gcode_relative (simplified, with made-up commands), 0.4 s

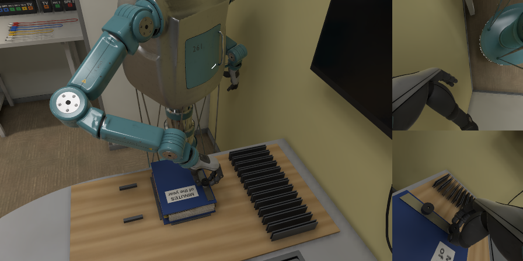R 374 -292 840, 0 -1 -100, 61 79 -1, 24, tips 14 26 124, 24 65 125, 6 66 125. L 15 318 786, -80 14 -59, -60 -29 75, 96, tips 15 12 123, 21 -106 124, 4 -106 125. Base. Camera 728 -795 1592, -47 59 -66, 77 63 2

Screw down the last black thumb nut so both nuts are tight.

T1 G91 G1 X0.6 Y-0.6 Z0.2 A0.2 B-0.3 C46.3 S24.3
T1 M100 (index) 0.0 1.0 0.0
